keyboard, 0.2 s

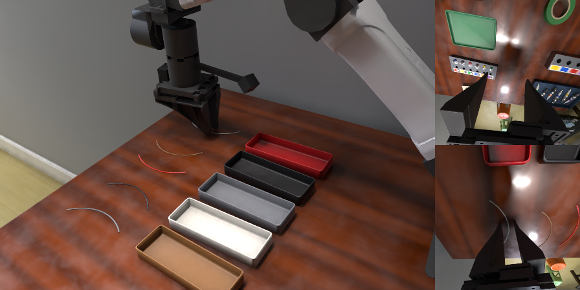R -42 401 627, -1 100 1, -44 0 -90, 24. L -303 275 29, -3 100 4, -61 1 -80, 75. Camera 415, -4 58 82, 100 8 0

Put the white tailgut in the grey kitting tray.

R> a1 f2 w1
